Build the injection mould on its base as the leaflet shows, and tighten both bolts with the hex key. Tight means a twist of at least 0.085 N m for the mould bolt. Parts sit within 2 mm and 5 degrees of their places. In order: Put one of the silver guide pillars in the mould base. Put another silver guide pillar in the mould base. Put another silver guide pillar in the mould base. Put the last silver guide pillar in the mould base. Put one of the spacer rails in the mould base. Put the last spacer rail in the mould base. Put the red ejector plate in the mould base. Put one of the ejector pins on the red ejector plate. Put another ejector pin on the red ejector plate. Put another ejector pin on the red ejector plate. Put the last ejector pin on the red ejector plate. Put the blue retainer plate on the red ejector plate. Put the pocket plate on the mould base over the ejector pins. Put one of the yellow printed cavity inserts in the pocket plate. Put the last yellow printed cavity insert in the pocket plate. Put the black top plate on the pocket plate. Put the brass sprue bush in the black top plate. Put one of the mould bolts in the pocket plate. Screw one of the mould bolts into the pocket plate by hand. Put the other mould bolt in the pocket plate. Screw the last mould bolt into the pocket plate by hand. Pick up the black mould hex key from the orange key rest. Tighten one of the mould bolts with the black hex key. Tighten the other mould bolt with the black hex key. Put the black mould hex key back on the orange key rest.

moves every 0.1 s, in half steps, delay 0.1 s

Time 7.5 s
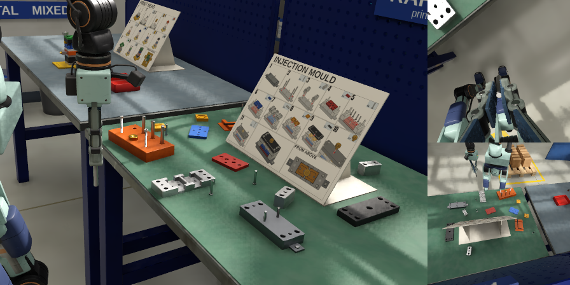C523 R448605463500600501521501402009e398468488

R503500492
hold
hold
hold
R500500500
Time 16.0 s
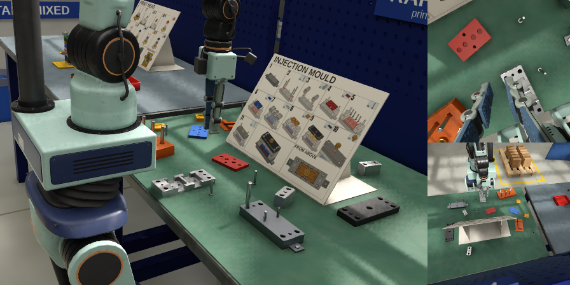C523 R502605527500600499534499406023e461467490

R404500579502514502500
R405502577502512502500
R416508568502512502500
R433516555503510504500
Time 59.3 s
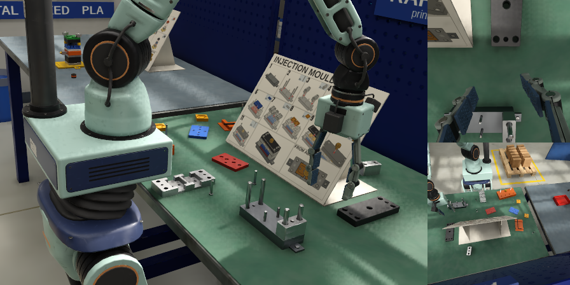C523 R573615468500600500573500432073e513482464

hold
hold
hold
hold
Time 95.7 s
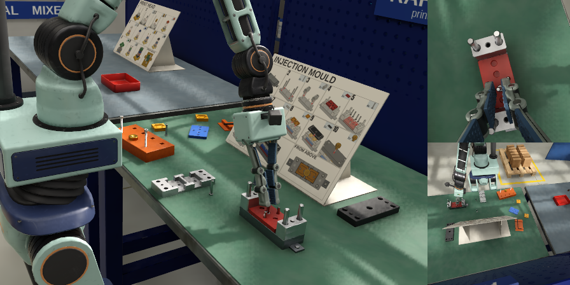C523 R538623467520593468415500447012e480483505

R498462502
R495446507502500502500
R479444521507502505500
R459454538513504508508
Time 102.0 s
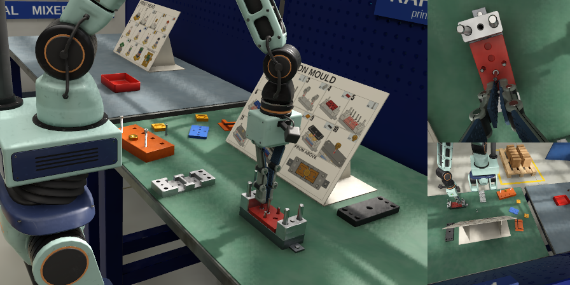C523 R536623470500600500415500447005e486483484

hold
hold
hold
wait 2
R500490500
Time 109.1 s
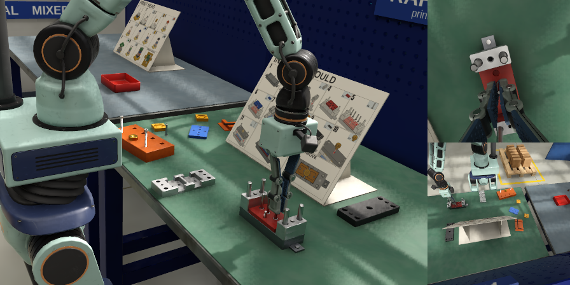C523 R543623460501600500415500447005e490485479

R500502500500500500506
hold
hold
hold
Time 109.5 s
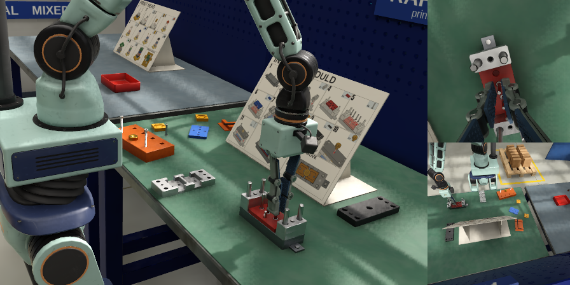C523 R543623460501600500415500447012e490485479

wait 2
R500490500
R500478500
R500462502
R493452511500500500508
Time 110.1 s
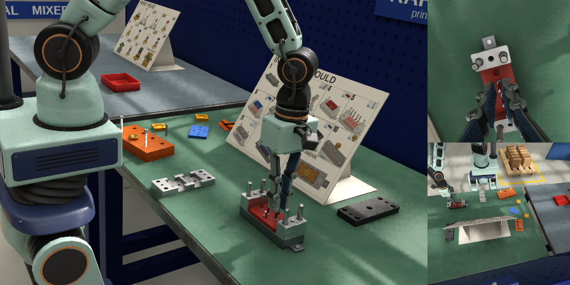C523 R542620460501600500415500447012e487483479

R469454555500498500500
R445462600498496500500
R435468620498494500500
R435470616500494502500
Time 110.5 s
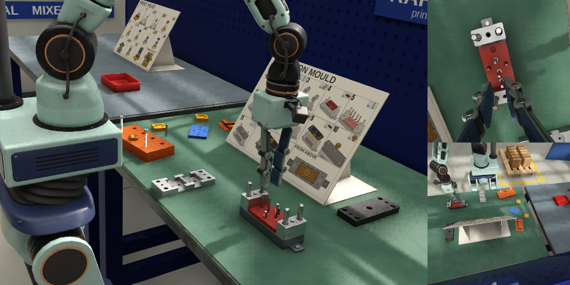C523 R535610475501600499416501445020e473475487

R436474611
R436478611500496502500
R436486613500494502500
R438494613502496502500
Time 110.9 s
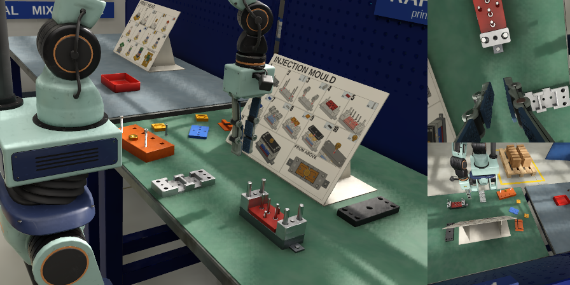C523 R521605500501600498419500442020e460470492

R438498613502496502500
R438500611502496502500
R436500613502496502500
R437502615502496502500
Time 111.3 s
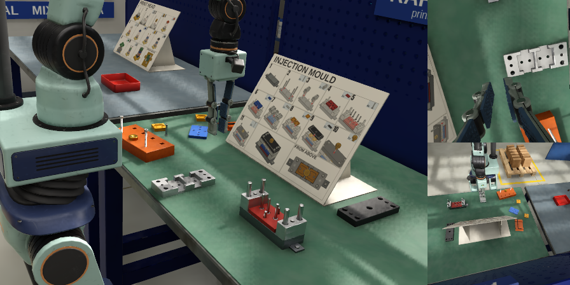C523 R507605525501600499420500440020e454470498

R438506613502494500500
R438512613e499512540
R438520611502496502500
R440528609502496502500
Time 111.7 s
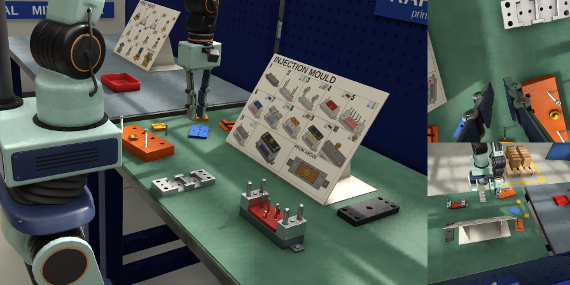C523 R493606550501600499422500437020e453473508

R440534609502494502500
R440536609
R448538596502496500500
R458540578502496500500
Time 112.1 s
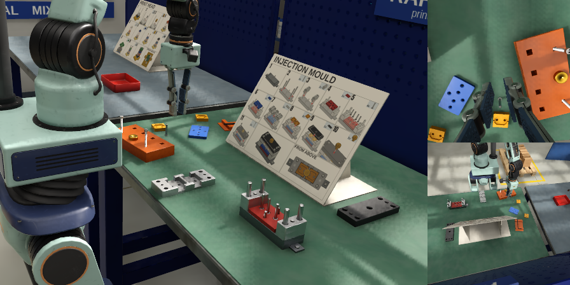C523 R480614574500600499425500434020e453480524

R474532548
R490522519
R501510504
hold
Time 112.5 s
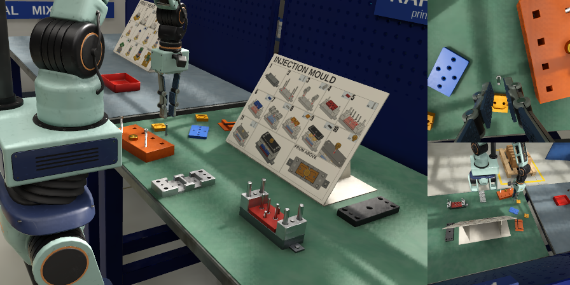C523 R475620583500600499426500433020e452484530

R500500500
hold
R500502500
R500508500
R500516502
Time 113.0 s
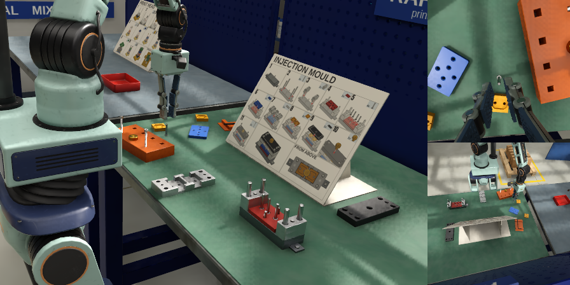C523 R475621583500600500426500433020e453484530

R500530502
R498540502
R498534500
R500524500
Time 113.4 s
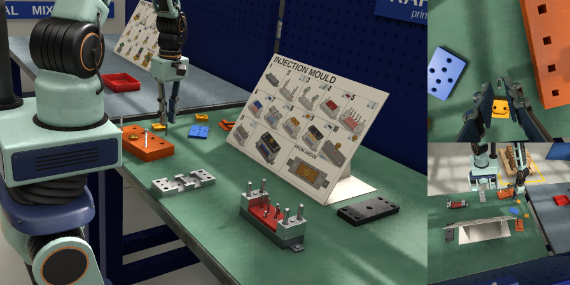C523 R475627583500600500426500433020e454488534

hold
R500504500
hold
R500500500500500502480
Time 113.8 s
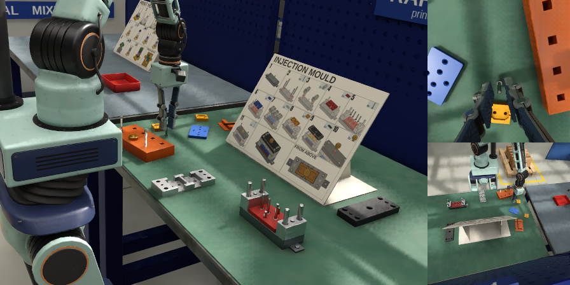C523 R475630583500600500426500433020e454489535

hold
R500500500500500500500
hold
hold
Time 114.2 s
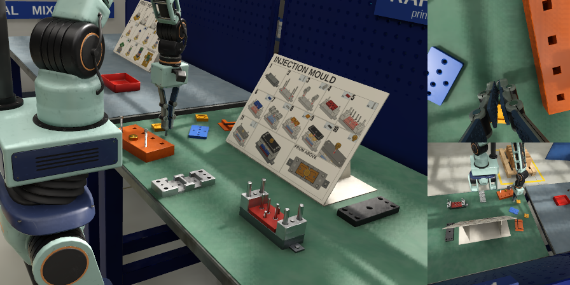C523 R475630583500600500426500433005e455489535

hold
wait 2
R502490498500498500500
R503476494500494500500
R515458474500480500500
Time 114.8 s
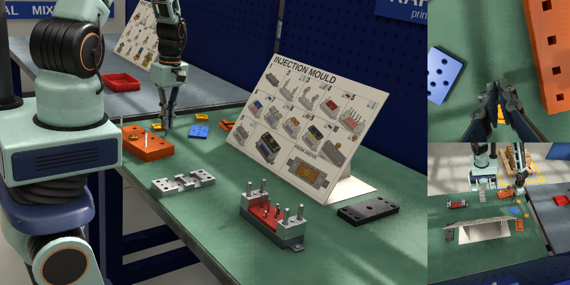C523 R476628583500600500426500432005e454487533

R528446452500464500500
R541440426500446502500
R550440409500432500500
R557438400498424500500
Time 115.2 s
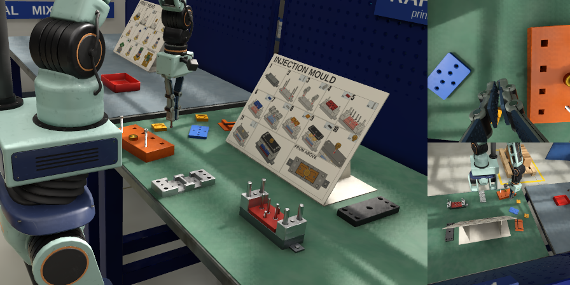C523 R482616570500600501452501412005e457477516

R557440398498422500500
R559448395498424500500
R560458393498424500500
R560474391498424500500
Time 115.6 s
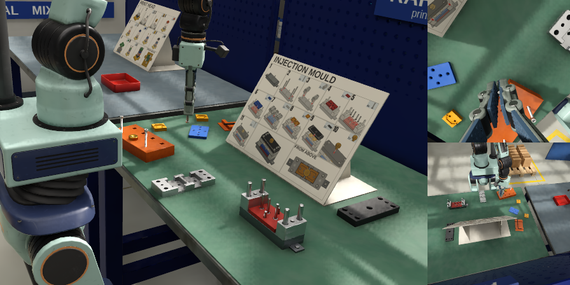C523 R495604547500600501508501400005e456470497

R562488389498424500500
R564496387498424500500
R566500386498424498500
R566502386498424498500
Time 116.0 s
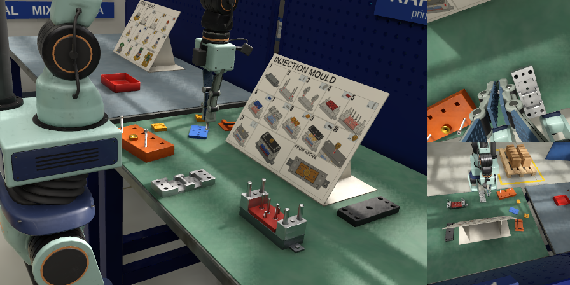C523 R508601522499600501560501420005e457469487

R565500384498422498500
R565500384500422498500
R566500386500424498500
R567500384498424498500
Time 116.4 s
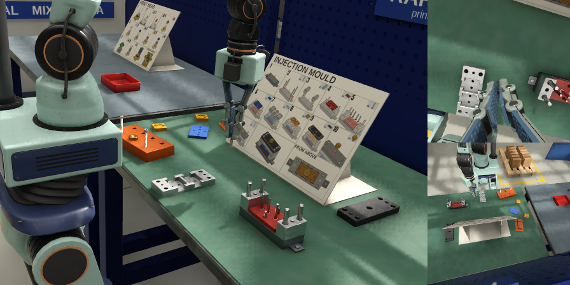C523 R522601497500600501594501466005e463470479

R566500386498424498500
R566502386498424498500
R564504387498426498500
R556518402500434498500
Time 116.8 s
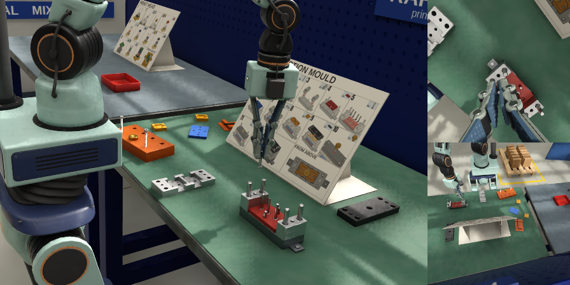C523 R536601471500600500598500522005e472474469

R546540421500446498500
R528566452498468498500
R513582480498486498500
R504568497
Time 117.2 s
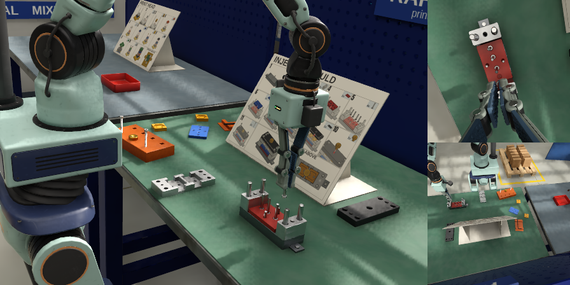C523 R544612456499600500585500552005e483483460

R500542502500498498500
R498516502
hold
R500500500
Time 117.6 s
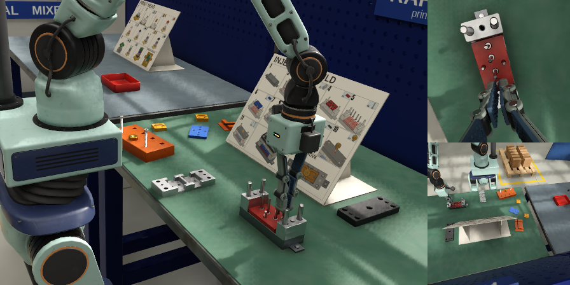C523 R545620456500600500584500554005e486485460

hold
hold
R498502500
R498506500500502500500
R498510500
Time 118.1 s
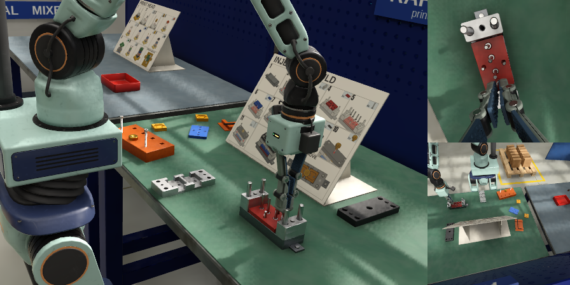C523 R545621456500600500585500553005e486485459

R500512500
R500512500
R500510500
R500508500
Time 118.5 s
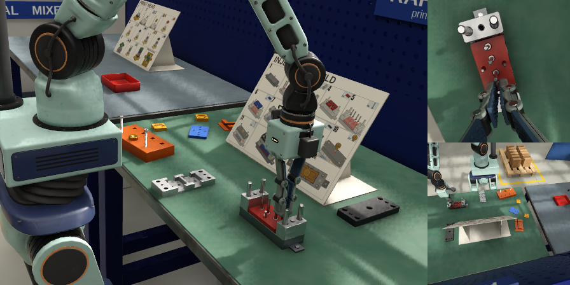C523 R545623456500600500585500553005e488486459

R500506500
hold
hold
R500504500500500500510
R500504500500500500506
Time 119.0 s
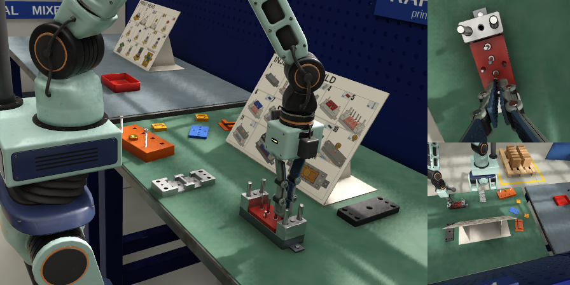C523 R544623456500600500585500553008e488486459

R500502500
hold
hold
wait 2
R500490500
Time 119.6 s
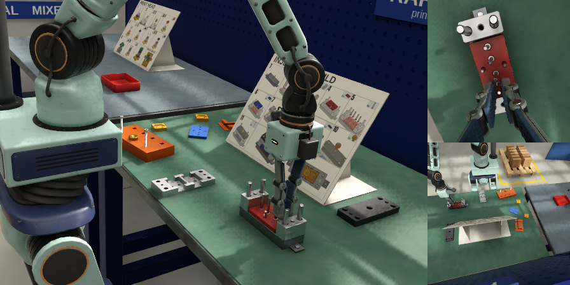C523 R545623456500600500585500553012e488486459

R500478500
R500464502
R495456511500502500500
R481458553500508502500
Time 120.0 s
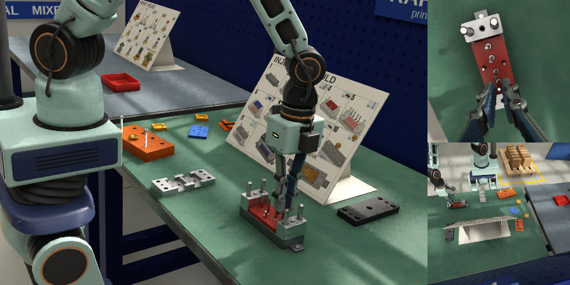C523 R544618457501600500585500553012e483483461

R467462599500514502540
R461468618500516500540
R461472618500516500540
R461474614500516502540
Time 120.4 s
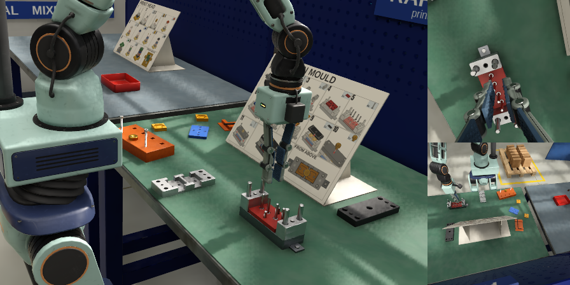C523 R537610477501600500590500544028e475476472

R461476616500516502535
R461484616500514500500
R461492614502514502500
R461496616502516502500
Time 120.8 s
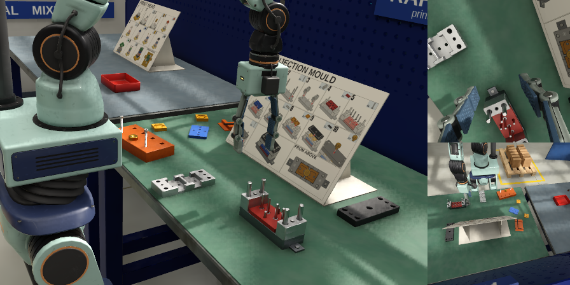C523 R529605503501600499594500533070e470473483

R461498620502516500500
R461500618500514500500
R461500618500514502500
R461502618502516502500
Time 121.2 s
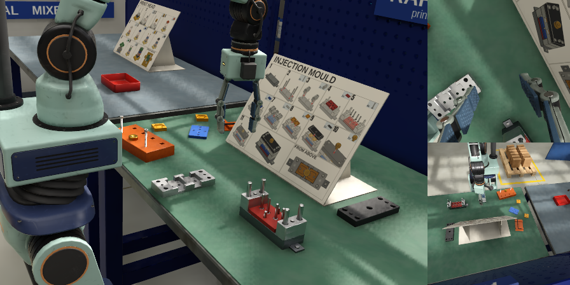C523 R521605529500600499597500522070e470475493

R461506616502516500500
R461516616502516500500
R462526612502516500500
R464538610502516500500
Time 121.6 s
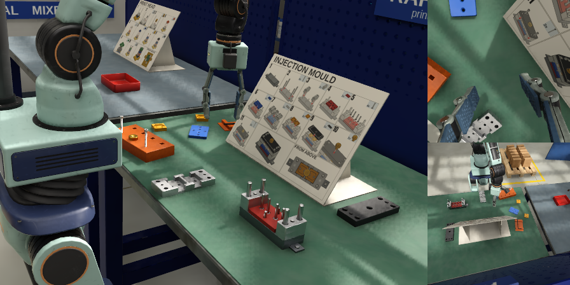C523 R512607555500600499599500510070e472479507

R464544608502516500500
R464548608502514502500
R465548603502514500500
R470550591502514500500
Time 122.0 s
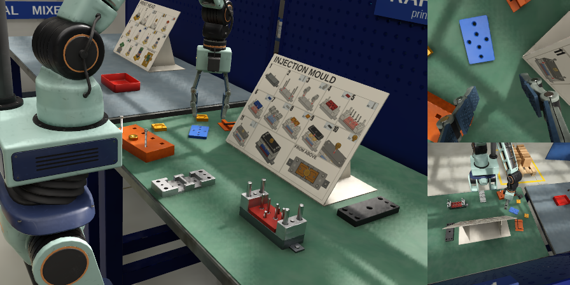C523 R504617579499600499600501499070e474490524

R475548574502510500500
R487536542502506500500
R494522517
R499510504
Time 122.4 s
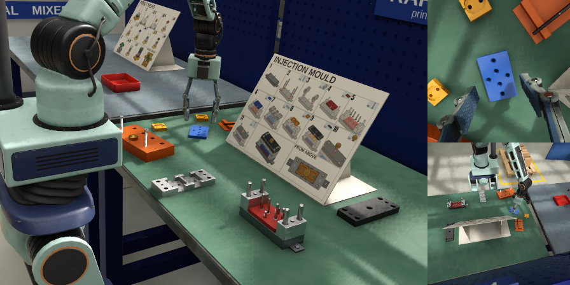C523 R500626593499600499600500492070e474498533

hold
hold
hold
R502506500
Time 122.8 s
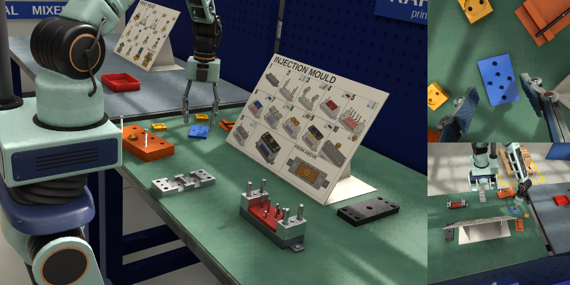C523 R500627593500600500600500492070e474498533

R502516500
R502526500500502498500
R502534498
R500530498
